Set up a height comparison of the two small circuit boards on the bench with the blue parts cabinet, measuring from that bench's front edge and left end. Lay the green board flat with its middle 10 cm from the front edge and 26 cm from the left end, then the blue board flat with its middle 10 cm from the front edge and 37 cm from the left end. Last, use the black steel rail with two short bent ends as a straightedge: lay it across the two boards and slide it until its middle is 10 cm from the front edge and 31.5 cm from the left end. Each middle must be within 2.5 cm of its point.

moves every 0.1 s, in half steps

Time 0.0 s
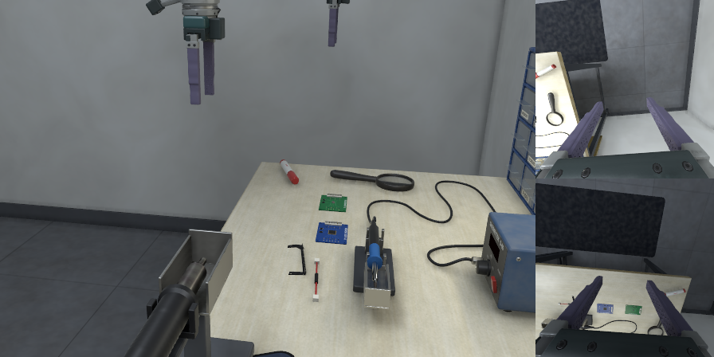C520 R471552498500600500517500598080e421487474 L547541633500600500517500598080e497481657

R500500500500500500486
R513498501500490500500
R533494503500474500500
R550490506500464500500
R556488507500460500500
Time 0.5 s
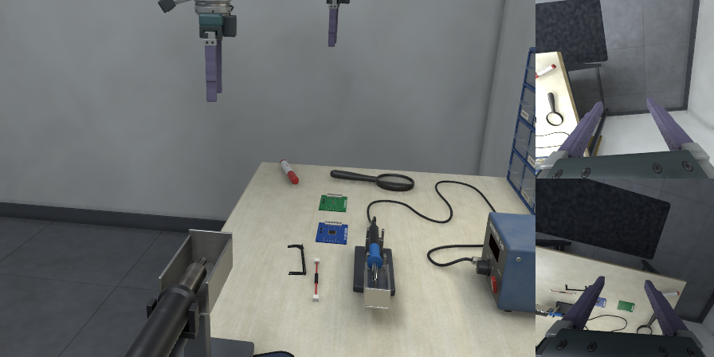C520 R477551498500600500503500600073e427490475 L547541633500600500517500598080e497481657

R556488507500460500500
R555490505500458500500
R555490505501458498500
R554490506501460498500
R556488507500460500500
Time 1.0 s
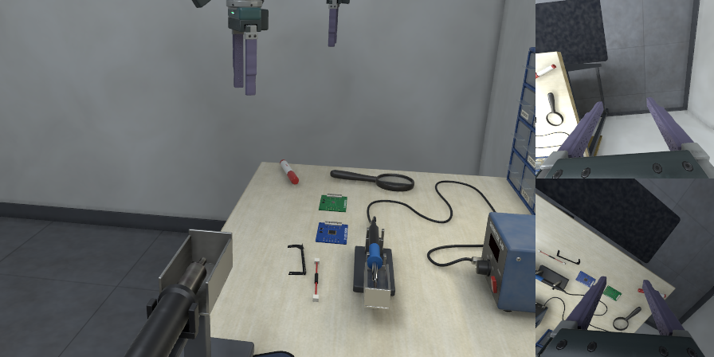C520 R492548500500600500465500594066e440495478 L547541633500600500517500598080e497481657

R557488506500458500500
R555490505500460500500
R554490506499460497500
R554490506499460497500
R554490506500458500500
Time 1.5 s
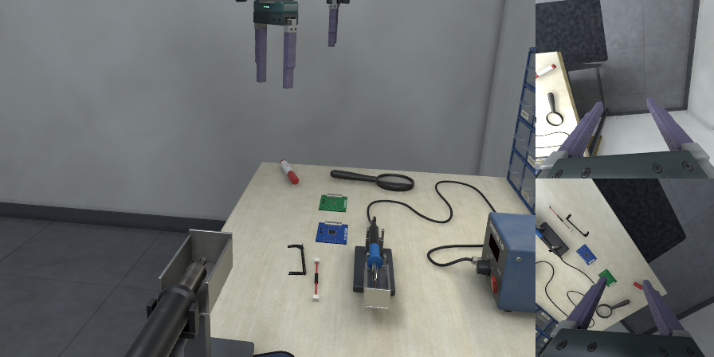C520 R506546501500600500434500575066e453496482 L547541633500600500517500598080e497481657

R555488505500458500500
R554488506501460498500
R555490505499460497500
R555490505498460499500
R555488505500460500500
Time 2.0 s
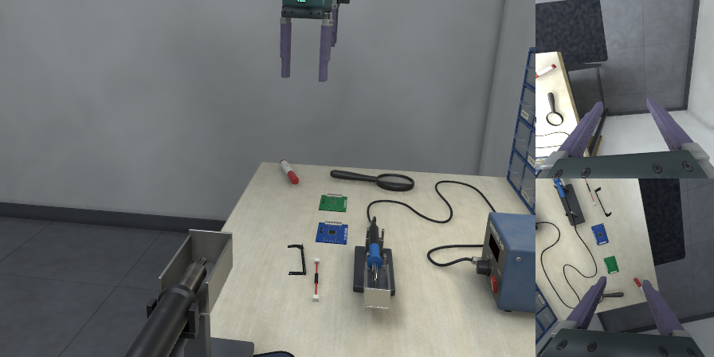C520 R520543502499600500412500548066e466492488 L547541633500600500517500598080e497481657

R554488506501460498500
R554490506501458498500
R554490506498458499500
R542492504498470499500
R522496501499484497500
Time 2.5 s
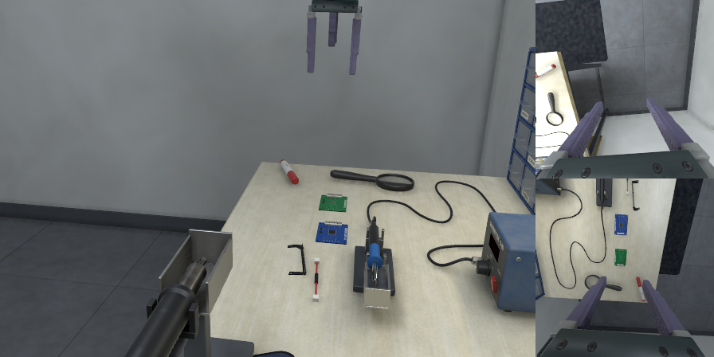C520 R532541504500600500402500519066e477486495 L547541633500600500517500598080e497481657

hold
R500500500500500500500
hold
hold
hold
R498506499e498508499 L500506500e500506500
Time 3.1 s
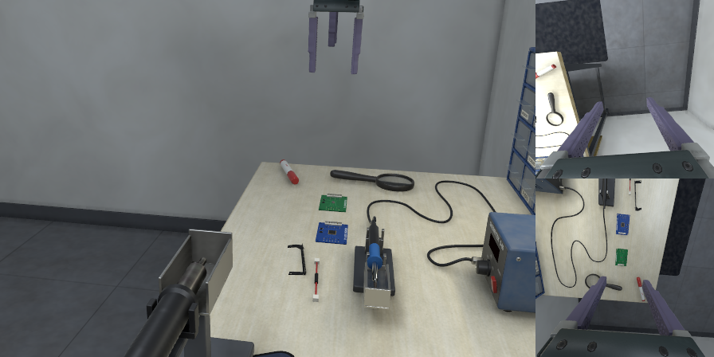C520 R532541504500600500402500518066e477486496 L547541633500600500517500598080e497481657

R500516500e498518499 L500516500e500516500
R500528500e498528499 L500528500e500528500
R500538500e500538500 L500536500e500538500
R500546500e498546499 L500546500e500546500
R500556500e499552502 L500558500e498552499
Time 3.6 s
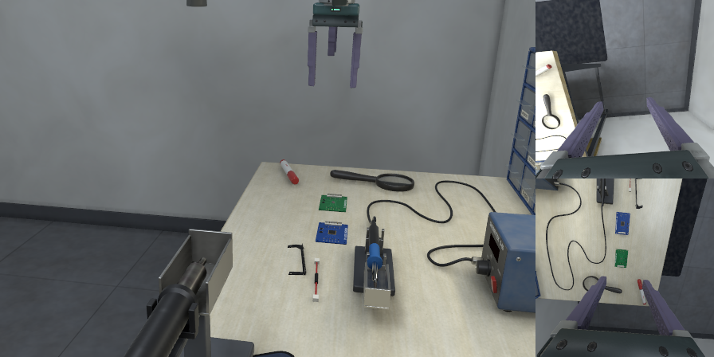C520 R532547504500600500402500518066e477493496 L547548633500600500517500598080e497488657

R500558500e499552502 L500558500e499552497
R500552500e497548501 L500552500e500548500
R500546500e498546499 L500546500e500546500
R500544500e498546499 L500544500e499546502
R500546500e500546500 L500546500e500546500
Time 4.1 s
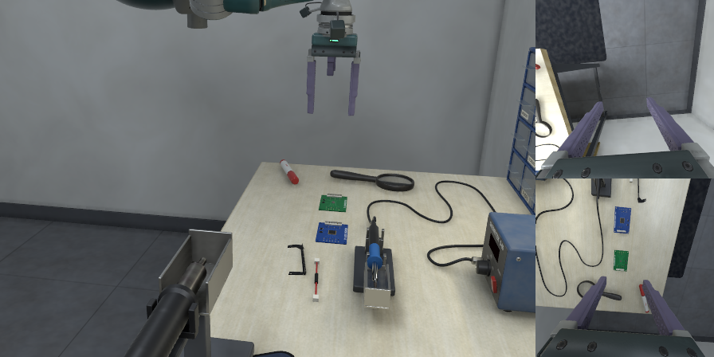C520 R532560504500600500402500518066e477506496 L547561633500600500517500598080e497501657

R500546500e500546500 L500546500e500546500
R500548500e500546500 L500548500e500546500
R500544500e500546500 L500544500e500546500
R500544500e500546500 L500544500e500546500
R500544500e500546500 L500546500e500546500
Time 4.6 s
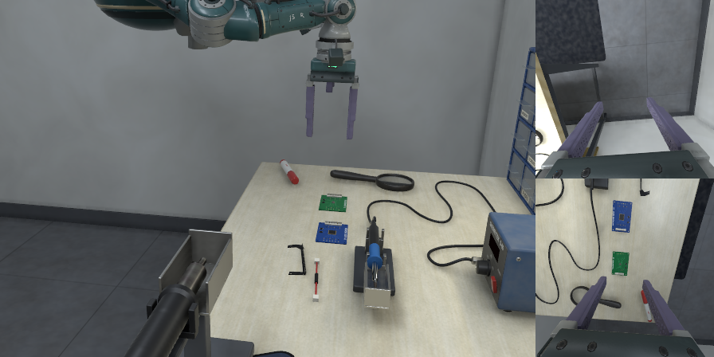C520 R532573504500600500402500518066e477517496 L547574633500600500517500598080e497512657

R500546500e500546500 L500546500e500546500
R500546500e498546499 L500546500e500546500
R500546500e500546500 L500544500e500546500
R500546500e500546500 L500546500e499546502
R500546500e500546500 L500546500e499546502
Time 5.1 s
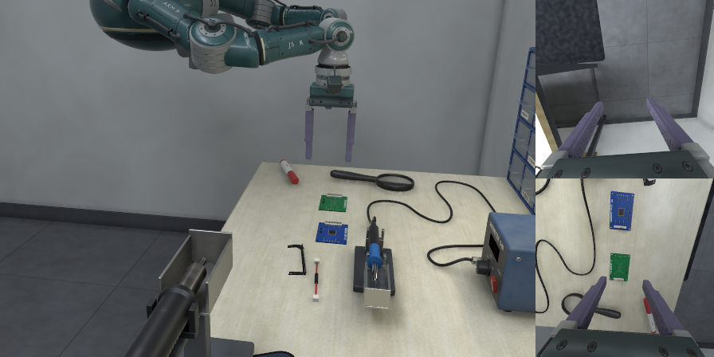C520 R532584504500600500402500518066e477529496 L547585633500600500518500598080e497524657

R500546500e500546500 L500546500e500546500
R500544500e500544500 L500544500e500544500
R500538500e499542497 L500538500e499542502
R500530500e501538498 L500530500e501538503
R500516500e501524498 L500516500e501524503
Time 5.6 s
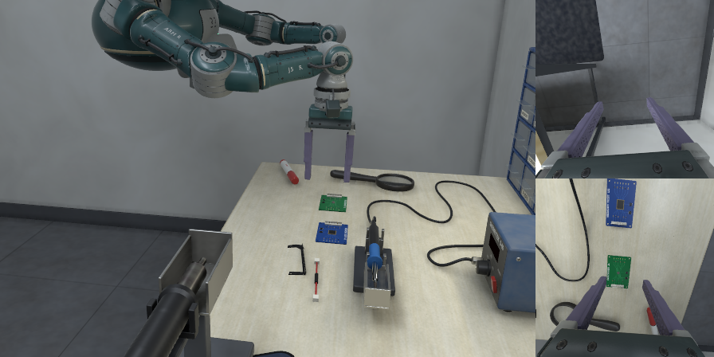C520 R532594504500600500402500518066e477540496 L547595633500600500518500598080e497535657

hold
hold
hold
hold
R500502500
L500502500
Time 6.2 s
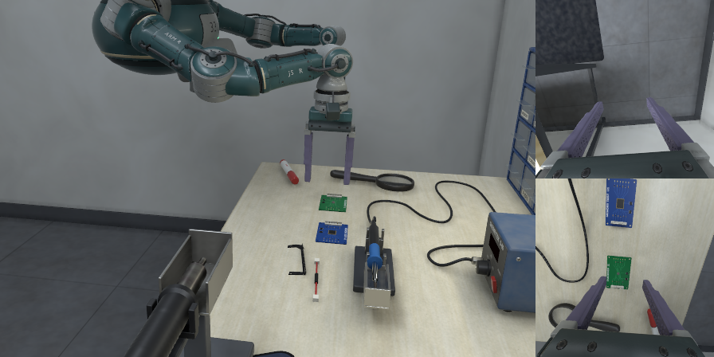C520 R532595504500600500402500518066e477541496 L547596633500600500517500598080e497536657

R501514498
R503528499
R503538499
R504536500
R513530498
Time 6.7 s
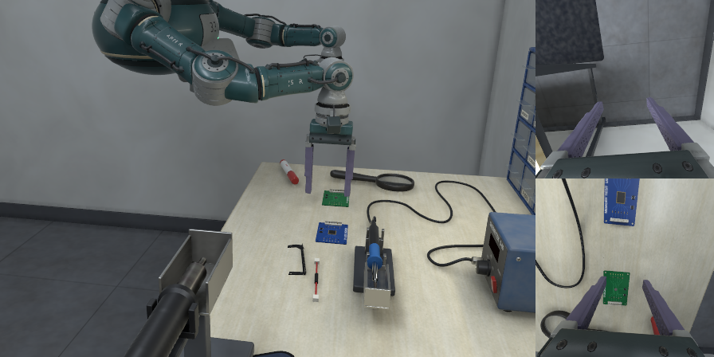C520 R533602503500600500402500518066e477543497 L547596633500600500517500598080e497536657

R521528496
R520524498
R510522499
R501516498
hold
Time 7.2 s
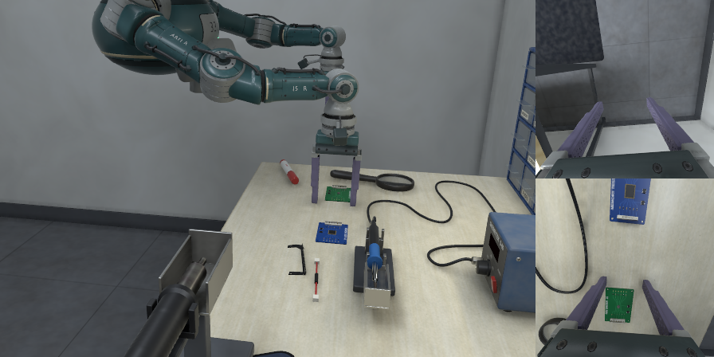C520 R536607503500600500402500518065e480542502 L547596633500600500517500598080e497536657

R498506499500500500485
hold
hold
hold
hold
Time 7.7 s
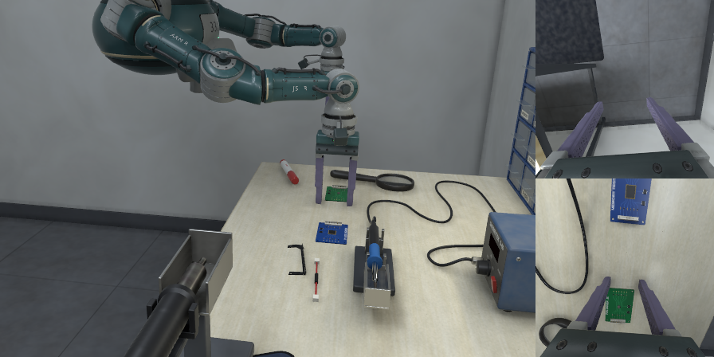C520 R536607503500600500402500518050e480542501 L547596633500600500517500598080e497536657

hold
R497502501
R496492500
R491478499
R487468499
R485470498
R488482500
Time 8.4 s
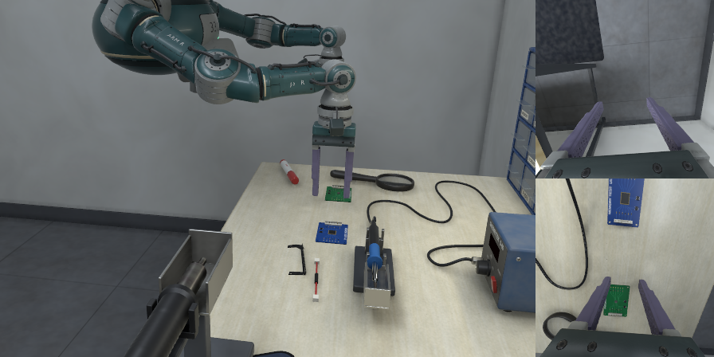C520 R534602503500600500402500518050e478542498 L547596633500600500517500598080e497536657

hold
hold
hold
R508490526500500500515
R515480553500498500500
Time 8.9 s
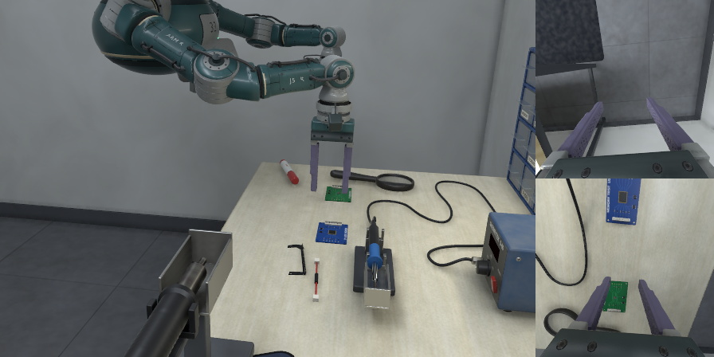C520 R534600506500600500402500518051e478542498 L547596633500600500517500598080e497536657

R520474569
R515476565
R509484540
R503494515
hold
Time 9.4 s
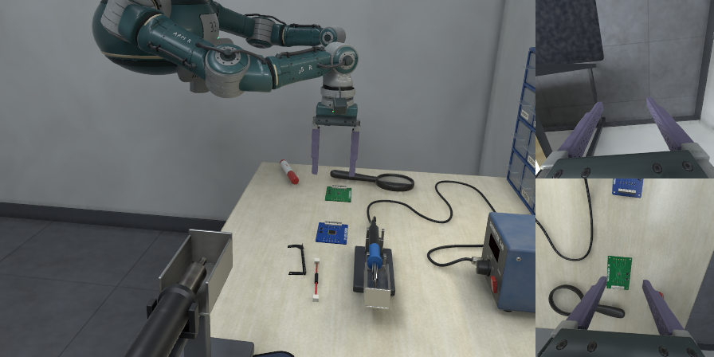C520 R536595516500600500401500517065e482540504 L547596633500600500518500598080e497536657

hold
R502516501
R502530501
R500536500
R505534499
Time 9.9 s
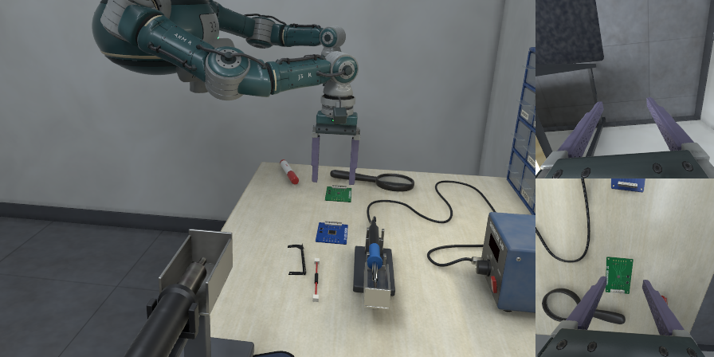C520 R537601516500600500401500517065e482542505 L547596633500600500517500598080e497536657

R515530497
R523526497
R517524498
R506522497
R501514498
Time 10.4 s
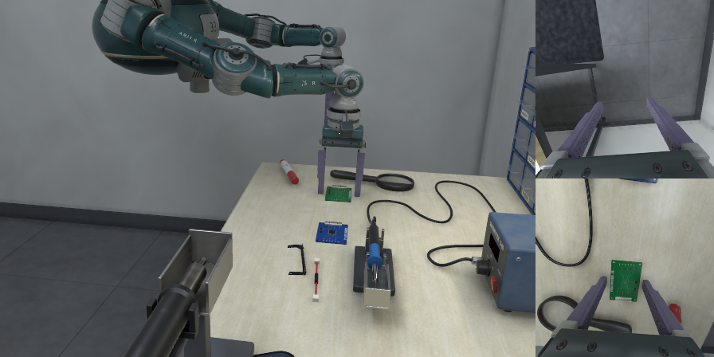C520 R540606516500600500401500517065e485540511 L547596633500600500517500598080e497536657

hold
R498508499500500500485
hold
hold
hold
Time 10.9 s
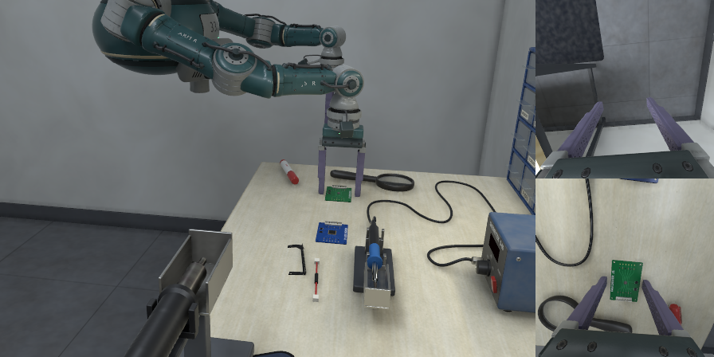C520 R540607516500600500401500517064e485541511 L547596633500600500517500598080e497536657

hold
hold
R498502499
R497490498
R492476498500500500496
R487464495
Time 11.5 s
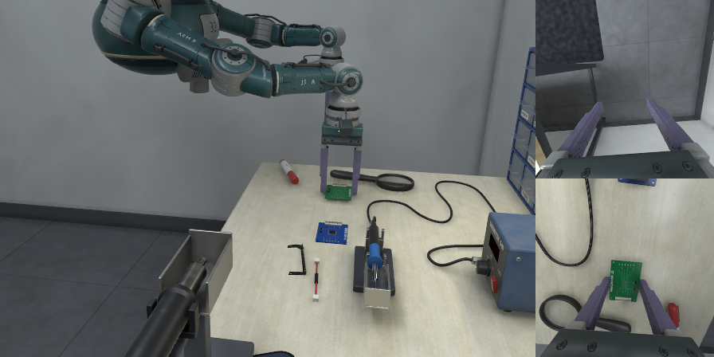C520 R540605516500600500401500517053e484541509 L547596633500600500517500598080e497536657

R486470492
R491484495
R496496500
hold
hold
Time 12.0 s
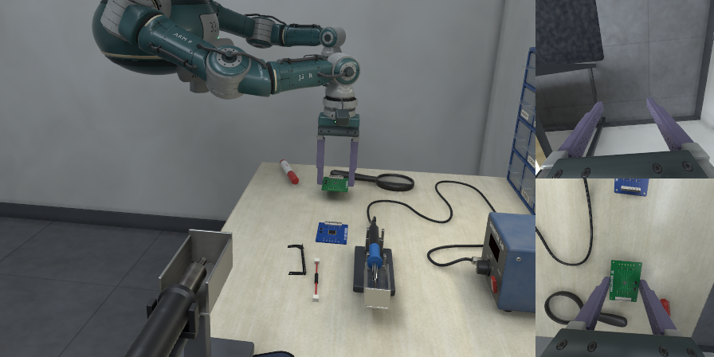C520 R538600515500600500401500517053e483541505 L547596633500600500517500598080e497536657

hold
hold
R478500490
R454498475
R432498465
R425498463
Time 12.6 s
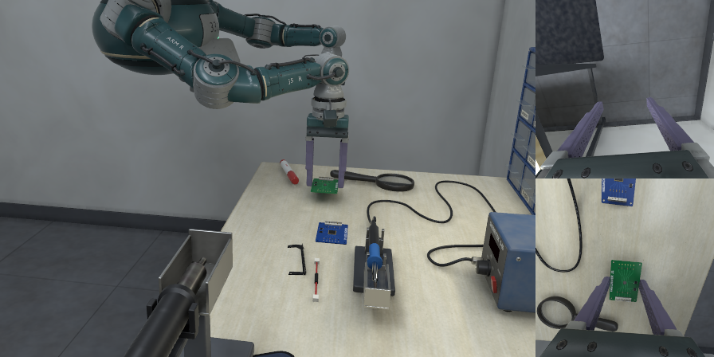C520 R530600511501600500401501517053e476545497 L547596633500600500517500598080e497536657

R425498465
R431500467
R443506471
R451514476
R468524484
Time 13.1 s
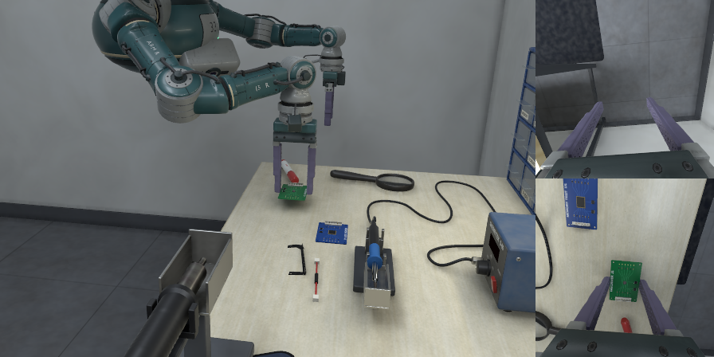C520 R515601503501600500401501517053e462548485 L547596633500600500517500598080e497536657

R482530492
R493528496
R498522499500502500513
R500512500
hold
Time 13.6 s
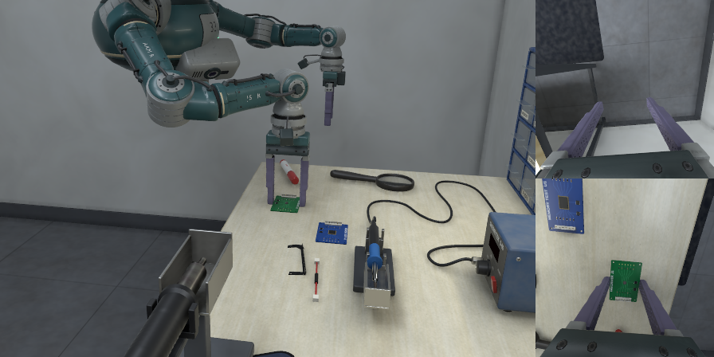C520 R512607502500600500402500518053e459550485 L547596633500600500517500598080e497536657

hold
hold
hold
hold
hold
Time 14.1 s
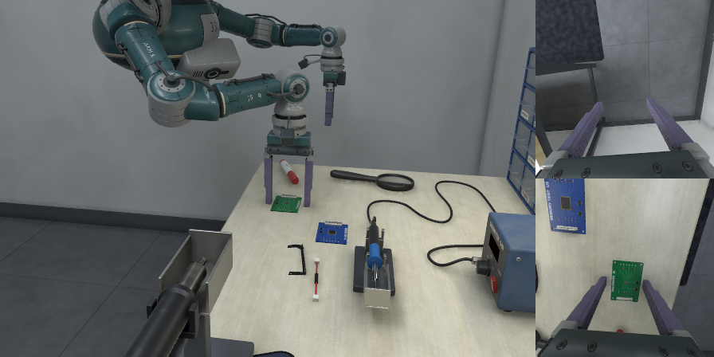C520 R512607501500600500402500518065e459550485 L547596633500600500517500598080e497536657

R497480498497498501500
R499456490495496501500
R517442463488496500500
R531448435485494503500
R541466415482494503500
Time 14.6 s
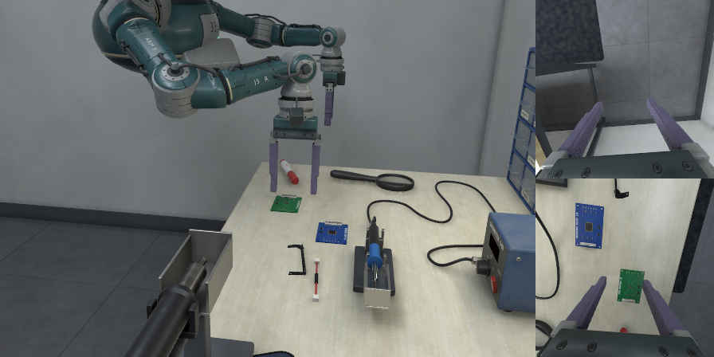C520 R516596493499600492401500514066e462545484 L547596633500600500517500598080e497536657

R543484407482492503500
R542496404480492502500
R543498407481492501500
R540498417481494501500
R532498430486494501500
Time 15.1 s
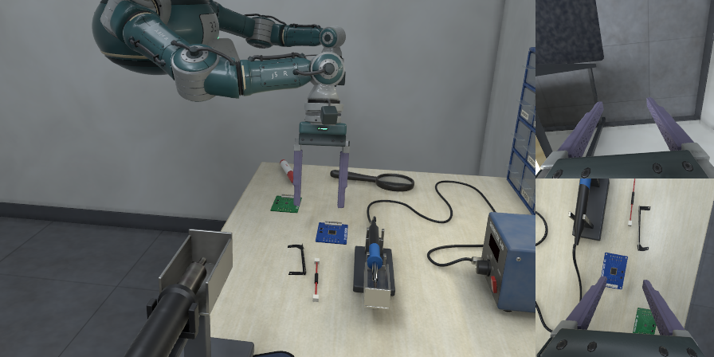C520 R526595471497597477400499508066e471539487 L547596633500600500517500598080e497536658

R519498460491496499500
R507500483
hold
hold
hold
R503514499
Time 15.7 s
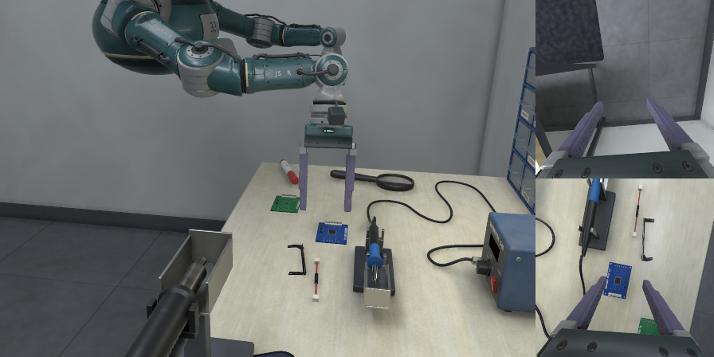C520 R527595467498597475400500507066e473537488 L547596633500600500517500598080e497536657

R503528499
R504536500
R507534500
R515530497
R521526496
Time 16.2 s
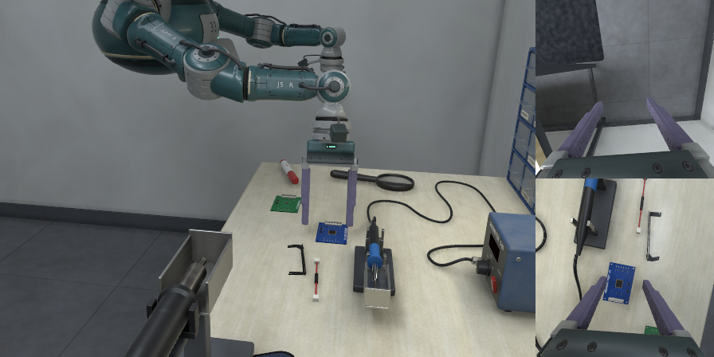C520 R528602467498597475400500507066e476539492 L547596633500600500517500598080e497536657

R517524498
R507520500
R501514498
hold
hold
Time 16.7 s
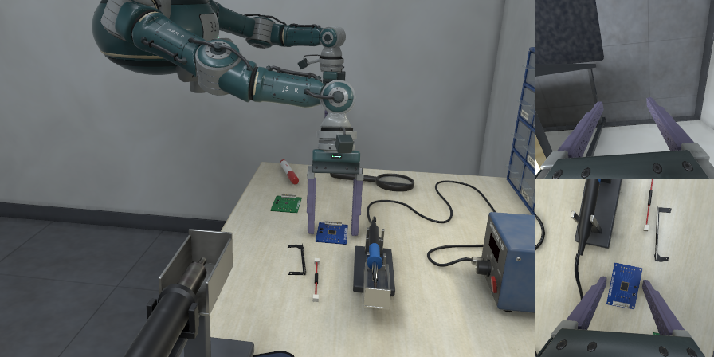C520 R531606466498597475400500507065e479538496 L547596633500600500517500598080e497536657

R500504500498500499485
hold
hold
R500504500500500500500
hold
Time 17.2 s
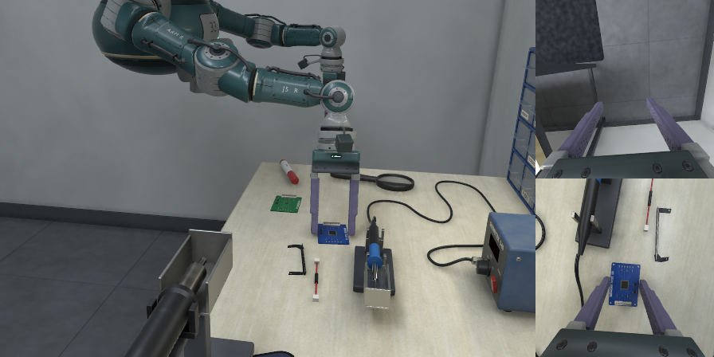C520 R531606466498597474400500507053e479538496 L547596633500600500517500598080e497536657

R500504500500500500495
R498498499
R497488501
R494474503
R486466504
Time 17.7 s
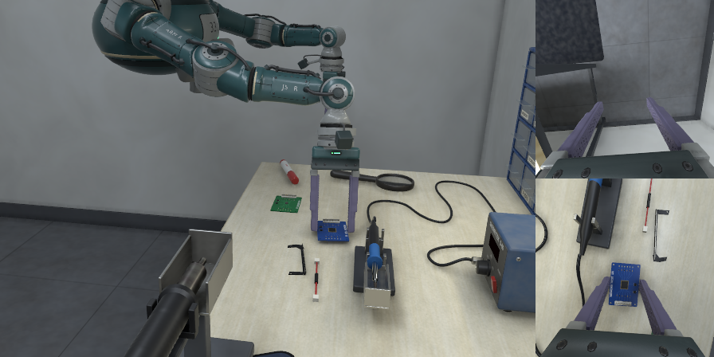C520 R531605466498597474400500507053e478538494 L547596633500600500517500598080e497536657

R485472503
R490484501
hold
hold
hold
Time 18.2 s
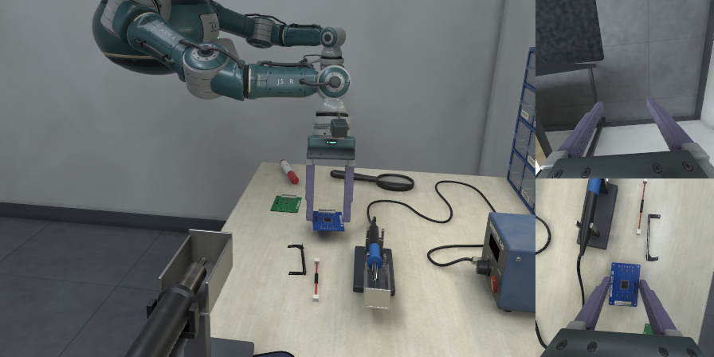C520 R529600467498597474400500507053e475538491 L547596633500600500517500598080e497536657

R474500508500504500500
R447498515500508500500
R425498521500510500500
R421498523502510501500e432508453
R428504520502510501500
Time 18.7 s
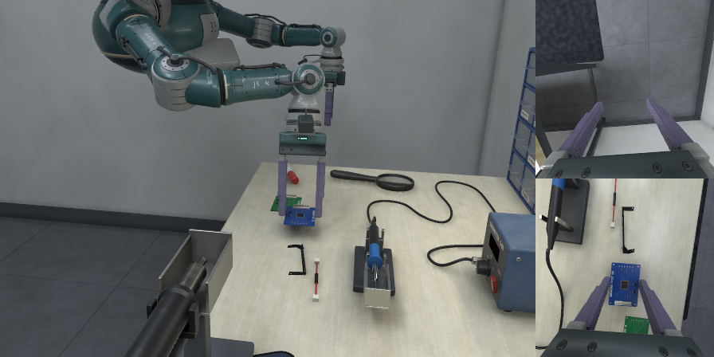C520 R516599471498596474401501513053e462542482 L547596633500600500517500598080e497536657

R439512517501510503500
R458524512501508503500
R474530508502506501500
R489530503
R496522502500500500513
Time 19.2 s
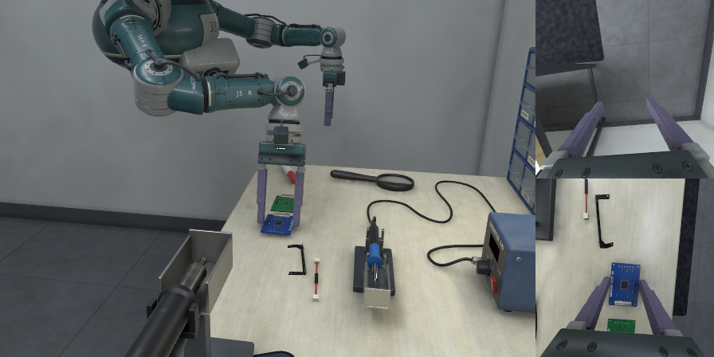C520 R507605473495597475402500518053e455544479 L547596633500600500518500598080e497536657

R499514502
hold
hold
hold
R508504498
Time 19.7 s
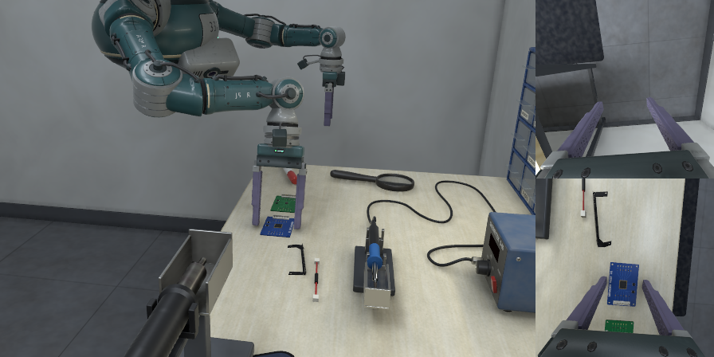C520 R506606474495597475402500518065e455544479 L547596633500600500517500598080e497536657

hold
hold
R507476492500498500490
R510448483500496500500
R518440453503490499500
R523454421504486500500
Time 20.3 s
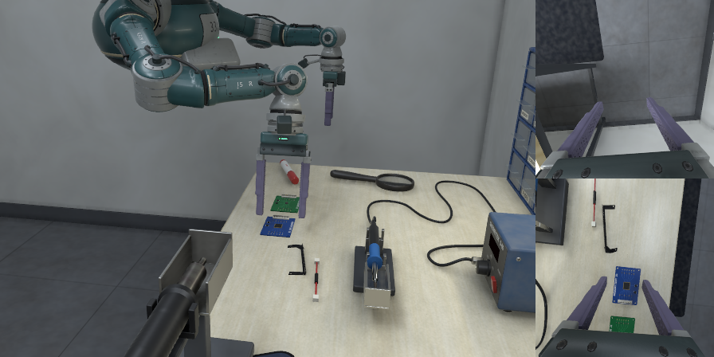C520 R508598470496597475401500515059e455541477 L547596633500600500517500598080e497536657

R531474400504484500500
R536488396503484499500
R532498405503486499500
R525498422501488498500
R516498454
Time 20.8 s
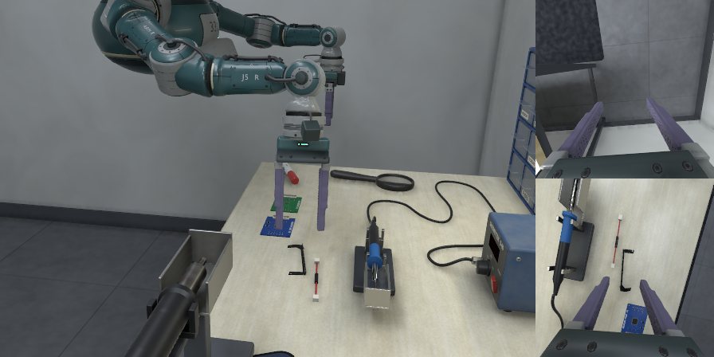C520 R515595447499598479400499503055e464534480 L547596633500600500517500598080e497536658

R507500481
hold
hold
hold
R501522498500500500469
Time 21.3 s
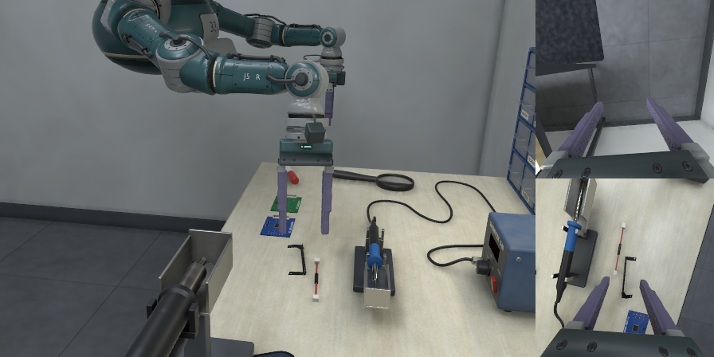C520 R516595444500598478400500501055e466534481 L547596633500600500517500598080e497536657

R501542498
R500550500
R502542501
R501532498
R500524500
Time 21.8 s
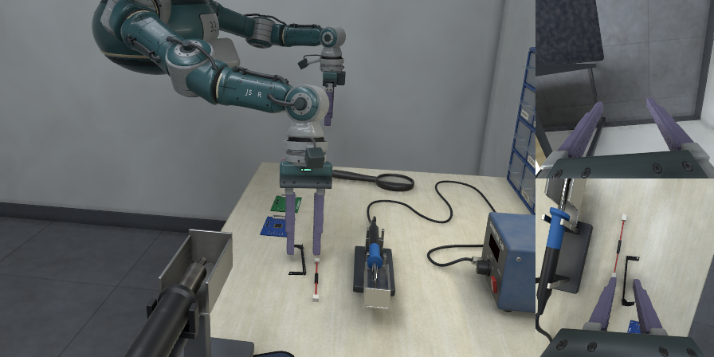C520 R516605444500598479400500501025e469536484 L547596633500600500518500598080e497536657

R500512500
R500508500500500500476
hold
hold
hold
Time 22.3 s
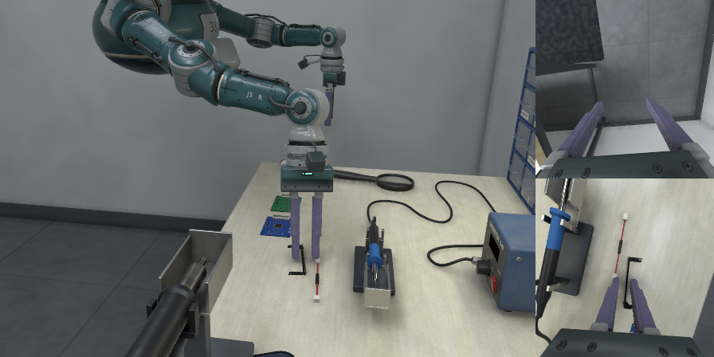C520 R517605443501598478400501501015e470536485 L547596632500600500517500598080e497536657

R491508504501500503500
hold
R491506504
R492496502
R494482503
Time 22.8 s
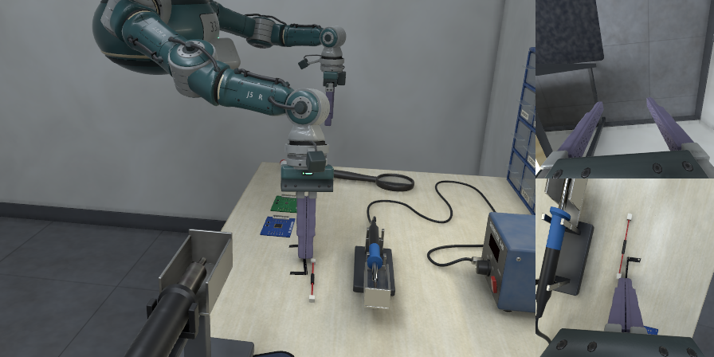C520 R517605443500598478400501501000e470537485 L547596632500600500517500598080e497536657

R497466501
R500458500
R500470500
hold
hold
